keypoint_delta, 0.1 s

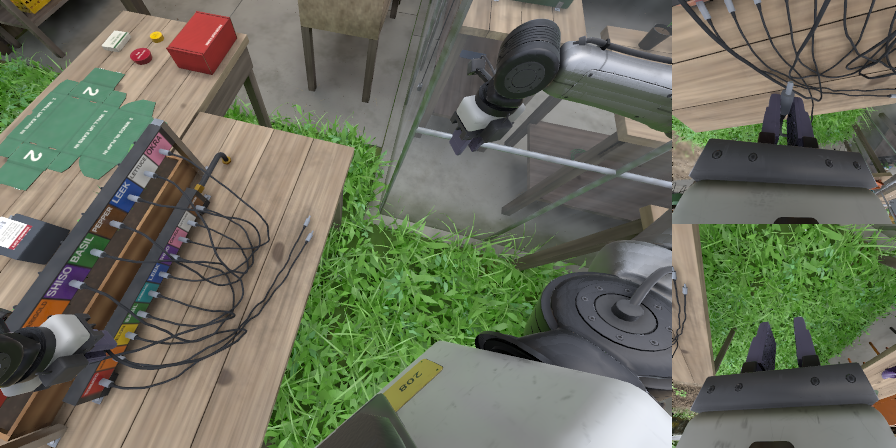R 271 409 342, 0 100 0, 97 0 26, 25. L -423 478 -47, 0 100 0, 63 0 78, 12. Base. Head -35 69. Camera 742, 0 93 36, 100 0 0

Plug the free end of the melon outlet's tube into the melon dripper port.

R500500500500500500500500500 L470499450491500492509500508 B500500500
